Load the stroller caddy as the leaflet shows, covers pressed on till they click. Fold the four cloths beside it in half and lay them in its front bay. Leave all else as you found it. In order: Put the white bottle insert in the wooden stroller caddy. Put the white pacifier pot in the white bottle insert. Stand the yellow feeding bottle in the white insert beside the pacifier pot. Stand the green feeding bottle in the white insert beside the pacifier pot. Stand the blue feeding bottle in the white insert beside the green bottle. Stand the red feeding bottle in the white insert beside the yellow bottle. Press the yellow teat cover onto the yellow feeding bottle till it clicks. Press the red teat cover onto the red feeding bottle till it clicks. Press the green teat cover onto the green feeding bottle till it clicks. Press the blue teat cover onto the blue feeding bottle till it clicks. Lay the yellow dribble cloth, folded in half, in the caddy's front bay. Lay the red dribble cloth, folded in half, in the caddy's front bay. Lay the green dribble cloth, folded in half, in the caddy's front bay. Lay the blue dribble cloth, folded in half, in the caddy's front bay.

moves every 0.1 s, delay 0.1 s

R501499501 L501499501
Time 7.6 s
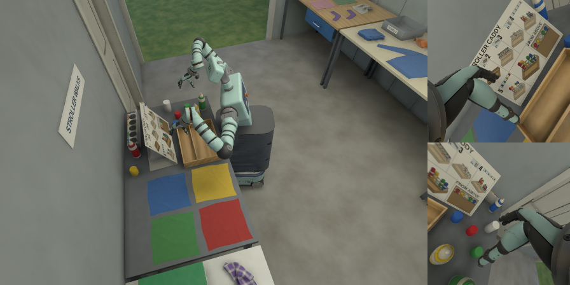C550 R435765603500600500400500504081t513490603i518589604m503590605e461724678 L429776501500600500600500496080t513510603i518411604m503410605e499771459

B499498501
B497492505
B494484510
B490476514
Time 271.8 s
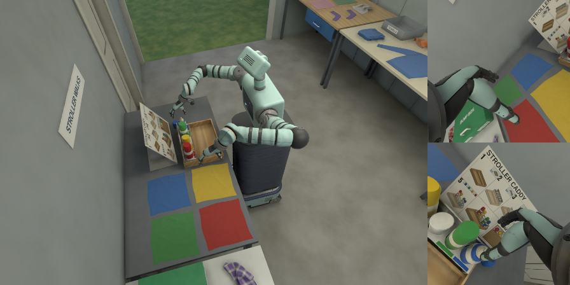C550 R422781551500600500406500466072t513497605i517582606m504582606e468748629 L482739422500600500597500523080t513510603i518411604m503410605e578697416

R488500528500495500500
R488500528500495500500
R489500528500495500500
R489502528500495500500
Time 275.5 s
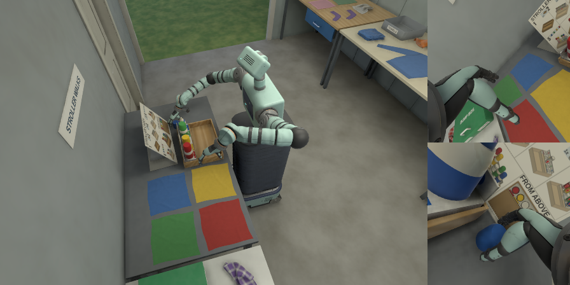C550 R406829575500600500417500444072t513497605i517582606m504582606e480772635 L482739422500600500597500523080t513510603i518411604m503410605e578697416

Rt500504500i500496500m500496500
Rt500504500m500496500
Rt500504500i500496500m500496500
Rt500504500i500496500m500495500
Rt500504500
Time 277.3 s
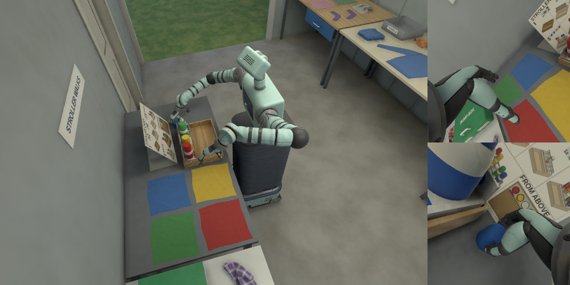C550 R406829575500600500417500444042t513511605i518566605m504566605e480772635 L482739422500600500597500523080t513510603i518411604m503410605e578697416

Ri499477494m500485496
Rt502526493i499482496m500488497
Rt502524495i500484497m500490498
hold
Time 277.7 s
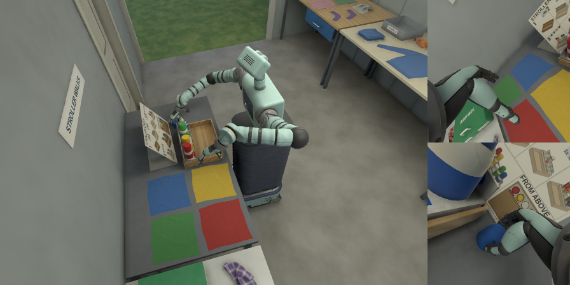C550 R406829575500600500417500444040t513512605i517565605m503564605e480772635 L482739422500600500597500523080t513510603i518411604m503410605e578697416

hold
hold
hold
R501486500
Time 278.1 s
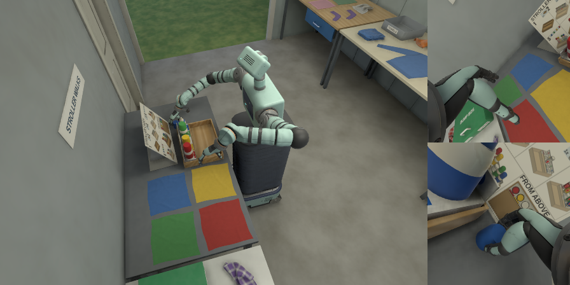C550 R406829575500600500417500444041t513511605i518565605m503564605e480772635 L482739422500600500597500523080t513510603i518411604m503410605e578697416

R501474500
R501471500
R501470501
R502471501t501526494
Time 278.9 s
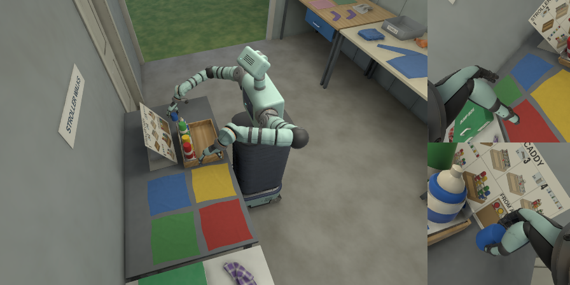C550 R406805575500600500417500444041t513511605i518565605m503564605e478760640 L482739422500600500597500523080t513510603i518411604m503410605e578697416

R504471501
R505470499499501499500
R508468496500503499500
R509467494500503500500
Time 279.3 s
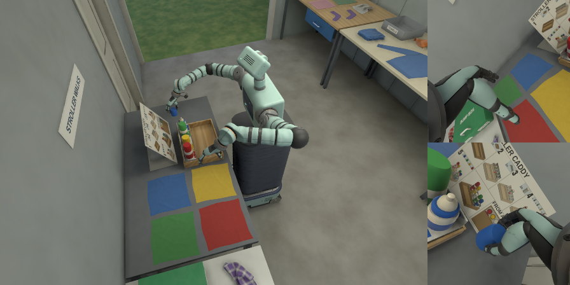C550 R408793575500600500416500445041t513511605i518565605m503564605e478755641 L482739422500600500597500523080t513510603i518411604m503410605e578697416

R510469493500503500500t501527493m501490497
R513477487500505500500t501530492i499481496m501489497
R516484482500507500500t502532491i499480495m501488497
R517487479500508500500t502535489i499478494m501487496
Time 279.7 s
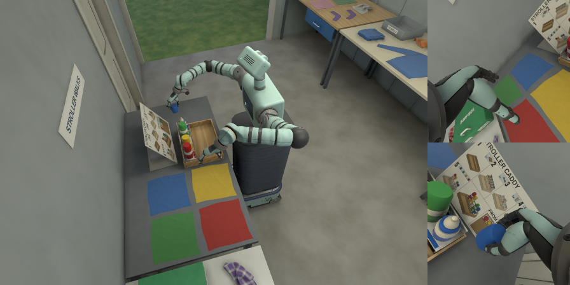C550 R413782570500600500413500451040t513512604i517565605m504564605e477748641 L482739422500600500597500523080t513510603i518411604m503410605e578697416

R517489479500507500500
R516494480500504500500
R514498481
R513501482
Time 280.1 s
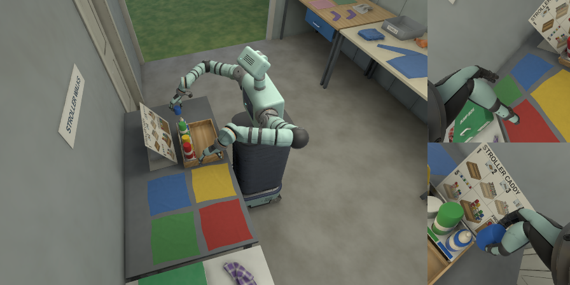C550 R420779559500600500409500459040t512512604i517565605m504564605e472747636 L482739422500600500597500523080t513510603i518411604m503410605e578697416

R513502483
R509506488
R505509493
R502506498
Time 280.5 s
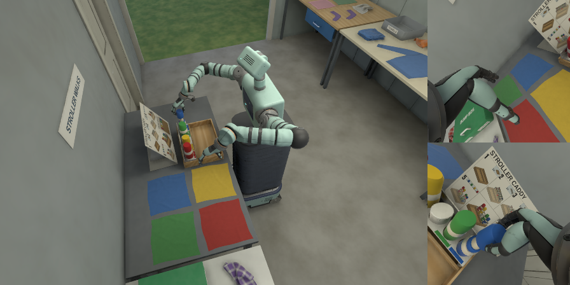C550 R424782553500600500409500459040t512512604i517565605m504564605e470749633 L482739422500600500597500523080t513510603i518411604m503410605e578697416

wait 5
R501499501
hold
hold
Rt504534489
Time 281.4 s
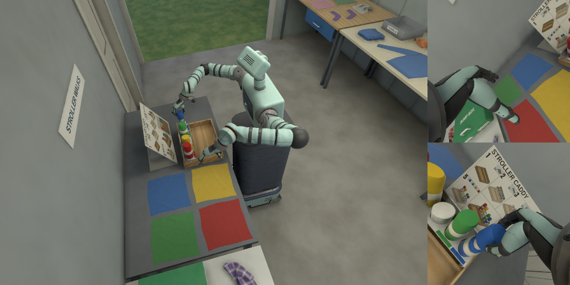C550 R424783553500600500409500459040t512512604i517565605m504564605e470749633 L482739422500600500597500523080t513510603i518411604m503410605e578697416

R501499501
R501500501
hold
R501500501
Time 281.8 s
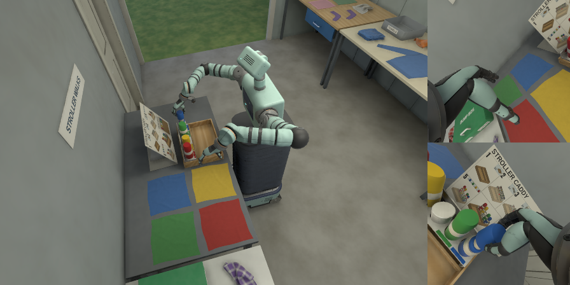C550 R424784553500600500409500459040t514512604i517565605m504564605e470749633 L482739422500600500597500523080t513510603i518411604m503410605e578697416

R501502501
R501503500
R501504500
R501504501
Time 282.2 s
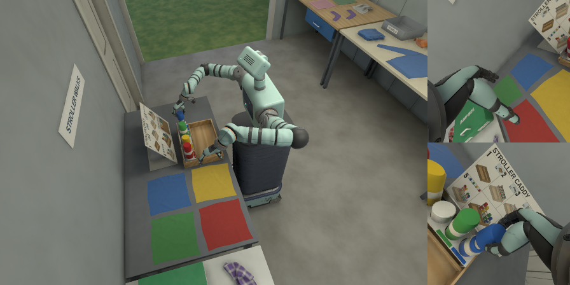C550 R424785553500600500409500459040t514512604i517565605m504564605e470750633 L482739422500600500597500523080t513510603i518411604m503410605e578697416

R501504501
R501504501
R501505501
R501504501
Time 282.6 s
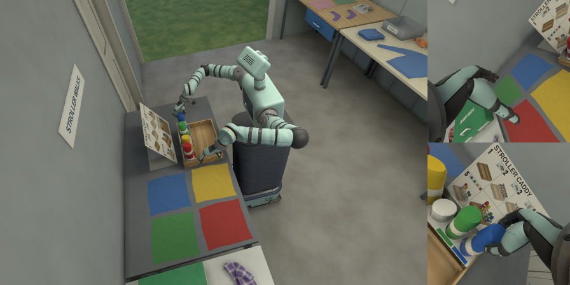C550 R424788553500600500409500459041t514511604i517565605m504565605e471752633 L482739422500600500597500523080t513510603i518411604m503410605e578697416

R501504501
R501504501
R501504501t501536489m500487496
R501504500
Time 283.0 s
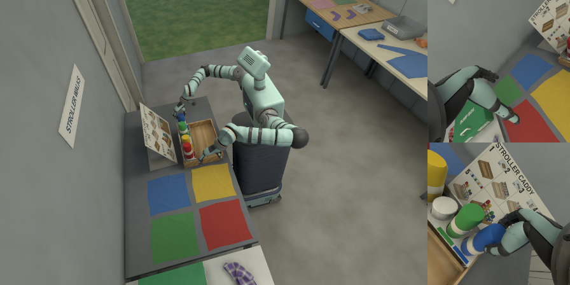C550 R424790553500600500409500459042t514510604i517565605m504565605e471753633 L482739422500600500597500523080t513510603i518411604m503410605e578697416

R501504500
R501504501
R501504501
R501504500
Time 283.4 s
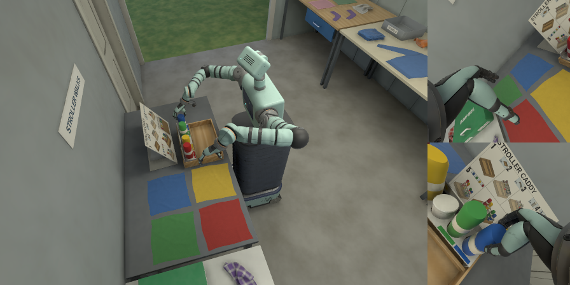C550 R424793553500600500409500459042t513510604i517565605m503565605e472755633 L482739422500600500597500523080t513510603i518411604m503410605e578697416

R501504500
R501504501
R501505501
R501505501
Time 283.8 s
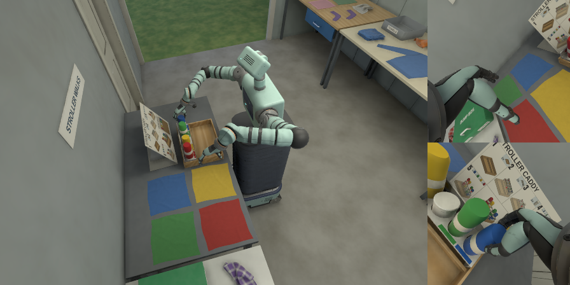C550 R424795553500600500409500459042t512510604i517565605m503565605e472756633 L482739422500600500597500523080t513510603i518411604m503410605e578697416

R501498501
hold
hold
hold
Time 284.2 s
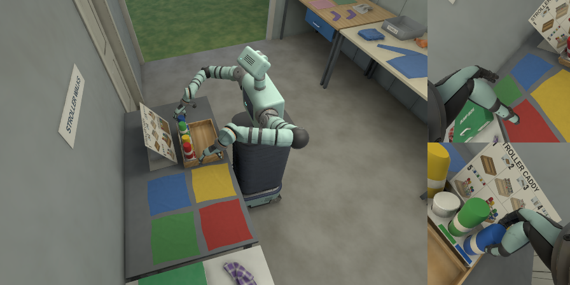C550 R424795553500600500409500459042t512510604i517565605m503565605e472756633 L482739422500600500597500523080t513510603i518411604m503410605e578698416

hold
R501499500
hold
R501501501
R501503501
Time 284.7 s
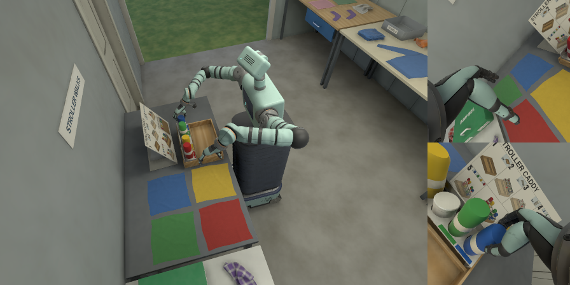C550 R424795553500600500409500459042t512510604i517565605m503565605e472756633 L482739422500600500597500523080t513510603i518411604m503410605e578697416

hold
R500503500
R500504501
R501504501
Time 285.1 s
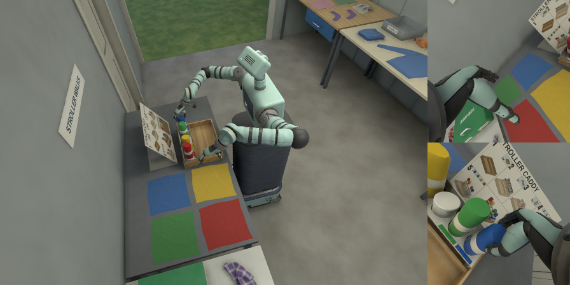C550 R424795553500600500409500459042t512510604i517565605m503565605e472756633 L482739422500600500597500523080t513510603i518411604m503410605e578698416

hold
hold
R500498501
R500497501
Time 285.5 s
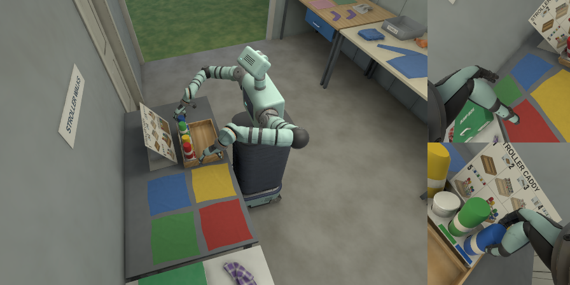C550 R424795553500600500409500459042t512510604i517565605m503565605e472756633 L482739422500600500597500523080t513510603i518411604m503410605e578698416

R501496500
R502493500
hold
R501496501t504536489
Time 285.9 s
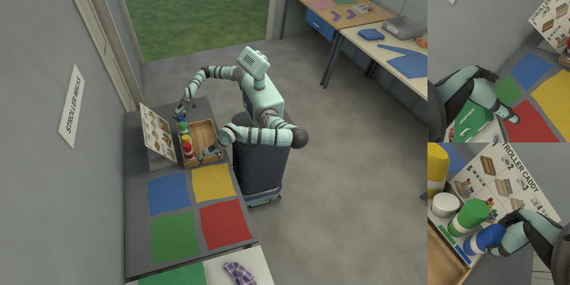C550 R424794553500600500409500459042t512510604i517565605m503565605e472755633 L482739422500600500597500523080t513510603i518411604m503410605e578697416

R501497501
hold
hold
hold
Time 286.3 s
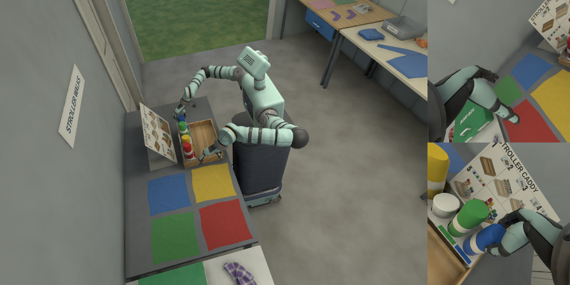C550 R424794553500600500409500459042t513510604i517565605m503565605e472755633 L482739422500600500597500523080t513510603i518411604m503410605e578697416

hold
R501501501
R501503501
hold
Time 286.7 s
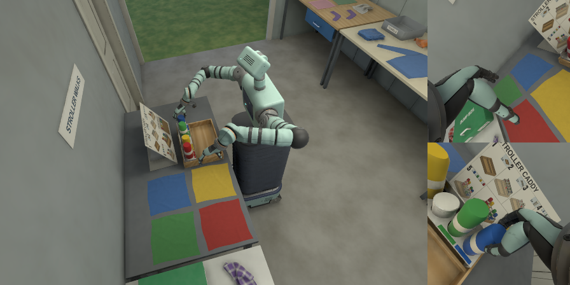C550 R424795553500600500409500459042t513510604i517565605m503565605e472756633 L482739422500600500597500523080t513510603i518411604m503410605e578697416

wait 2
Rt501519497i500488498m501493498
Rt501500500i500499500m500499500
Rt500499500i500501500m500501500
Rt500499500i500502500m500502500
Rt500499500i500502500m500502500
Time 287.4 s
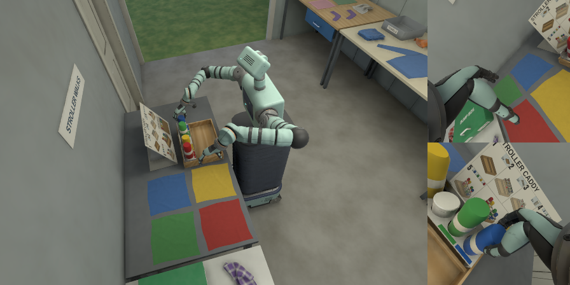C550 R424795553500600500409500459047t513507604i517567605m503567605e472756633 L482739422500600500597500523080t513510603i518411604m503410605e578697416

Rt500499500i500503500m500503500
Rt500494500i500508500m500508500
Rt500490500i500513500m500513500
Rt500490500i500512500m500512500
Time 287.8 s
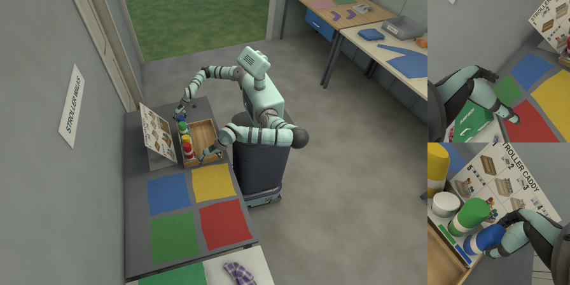C550 R424795553500600500409500459060t513502605i517575606m503574606e472756633 L482739422500600500597500523080t513510603i518411604m503410605e578697416

Rt500494500i500507500
hold
hold
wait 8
R501488501
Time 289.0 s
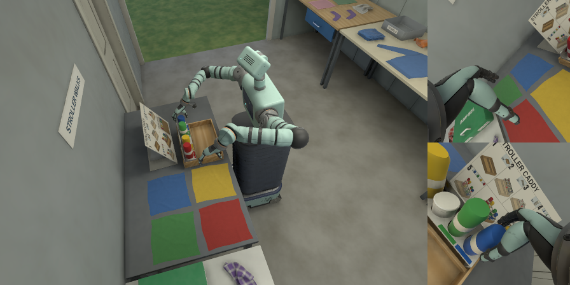C550 R424795553500600500409500459073t513496605i517582606m503582605e472756633 L482739422500600500597500523080t513510603i518411604m503410605e578697416

R501478501
R501474500
R502473499
R507474495
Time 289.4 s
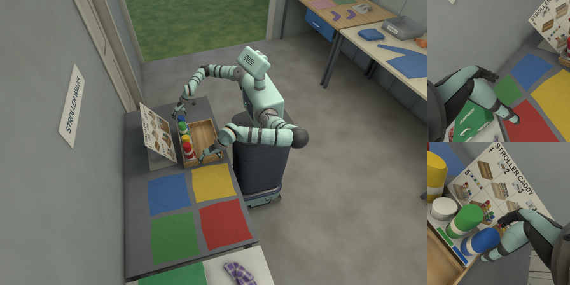C550 R424786553500600500409500459073t513496605i517582606m503582605e470750633 L482739422500600500597500523080t513510603i518411604m503410605e578697416

R514476490500501500500
R519484483500505500500
R521493478500509500500
R522497477500510500500
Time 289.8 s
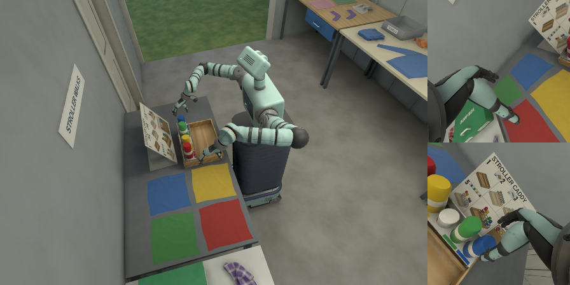C550 R429778548500600500407500462073t513496605i517582606m503582605e468746629 L482739422500600500597500523080t513510603i518411604m503410605e578697416

R523498477500510500500
R522498477500510499500
R521497478500510499500
R513498487500506500500
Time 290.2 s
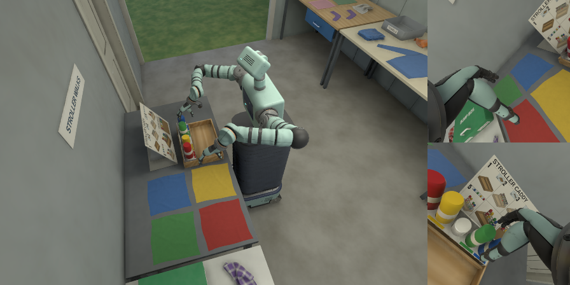C550 R439778536500600500402500479073t513496605i517582606m503582605e461741614 L482739422500600500597500523080t513510603i518411604m503410605e578697416

R505498497
hold
R500499502500500500500
hold
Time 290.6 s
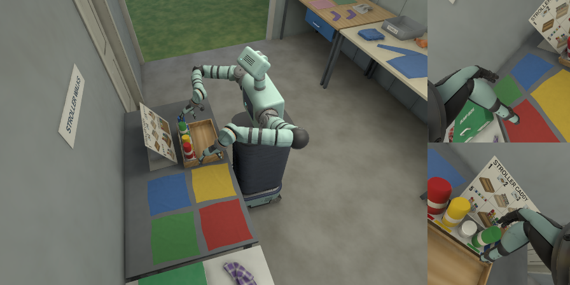C550 R441778534500600500402500482073t513496605i517582606m503582605e460740613 L482739422500600500597500523080t513510603i518411604m503410605e578697416

B499506500
R501498501 B496517500
B493529500
B492539501
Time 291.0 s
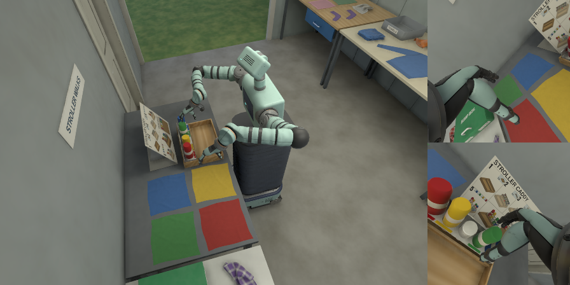C550 R442778531500600500402500483073t513496605i517582606m503582605e463740606 L483738419501600499597500523080t513510603i518411604m503410605e582697410

B490548501
B488554501
B487559501
B486561501
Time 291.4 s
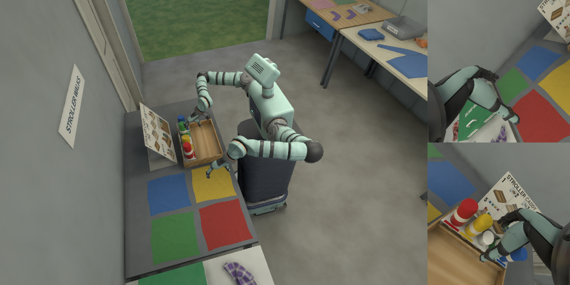C550 R453778508500600500402500482073t513496605i517582606m503582605e474740584 L495739396500600500597500523080t513510603i518411604m503410605e592697388

B487560501
B488557501
B488552501
B490544501
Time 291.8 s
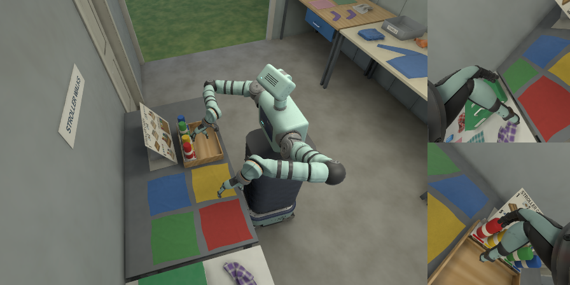C550 R464778486500600501402500482073t513496605i517582606m503582605e482740566 L506739374500600500597500523080t513510603i518411604m503410605e601697370

B493535501
B495524500
B497512500
hold
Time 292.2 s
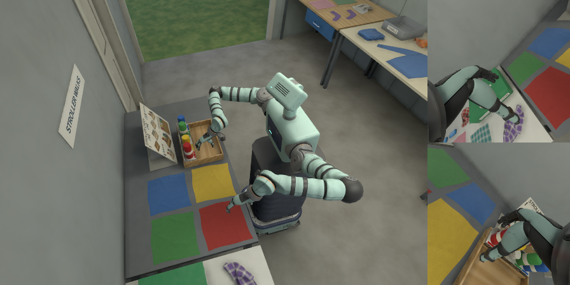C550 R472778470500600501402500482073t513496605i517582606m503582605e490741551 L514739358500600500597500524080t513510603i518411604m503410605e609697354

hold
hold
hold
hold
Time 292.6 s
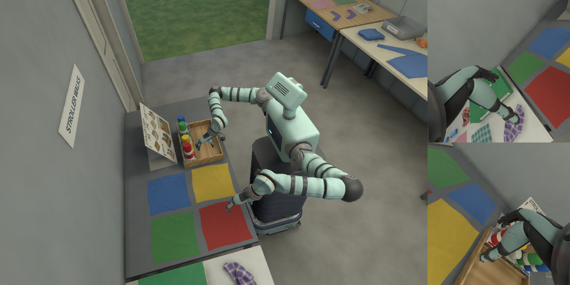C550 R471778472500600500402500482073t513496605i517582606m503582605e490740550 L513739360500600500597500524080t513510603i518411604m503410605e609697354

hold
hold
hold
hold
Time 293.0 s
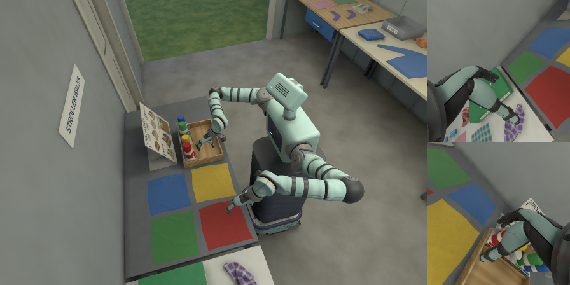C550 R471778471500600500402500482073t513496605i517582606m503582605e490740550 L513739359500600500597500524080t513510603i518411604m503410605e609697354

L501499501
L501504499502499500500e498508494
L501512497504497499500e496517488
L499522496505496498500e492527482
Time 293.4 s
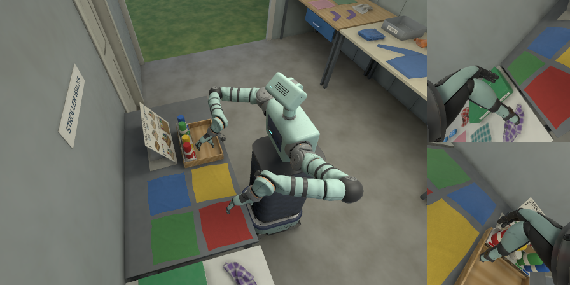C550 R471778471500600500402500482073t513496605i517582606m503582605e490741550 L513741359501600502597499525080t513510603i518411604m503410605e609701352

L495531499507495497500e486537477
L489538506508495496500e478545475
L482543515507497496500e467551477
L475545528505499495500e455553482
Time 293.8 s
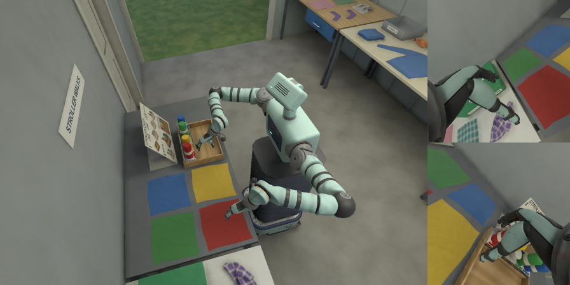C550 R471778471500600500402500482073t513496605i517582606m503582605e490740550 L509756360505599513595491531080t513510603i518411604m503410605e599720342

L469543541503500496500e445551489
L465537553500502497500e438545499
L465530563497504499500e434539508
L468521569494506502500
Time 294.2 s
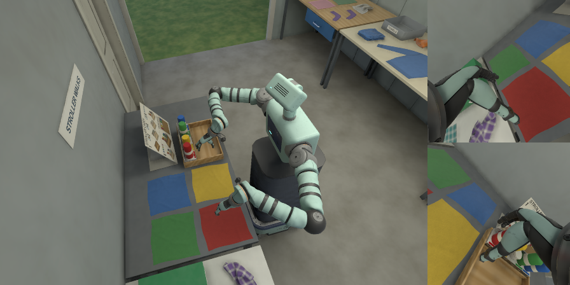C550 R471778471500600501402500482073t513496605i517582606m503582605e490741550 L497773376512598517594483530080t513510603i518411604m503410605e580736340

L473514570493506505500
L479506565493506507500
L485501556493506507500
L490499545494505506500
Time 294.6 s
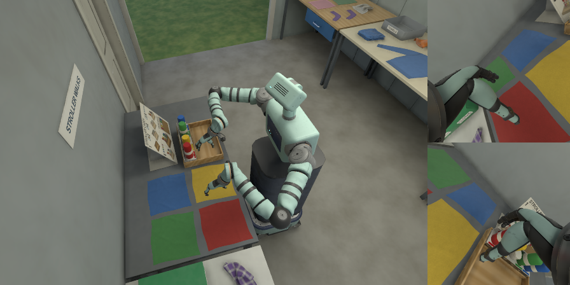C550 R471778471500600500402500482073t513496605i517582606m503582605e490740550 L485781406507600506597491523080t513510603i518411604m503410605e552746351

L495498531497504505500
L499498516499502503500
hold
hold
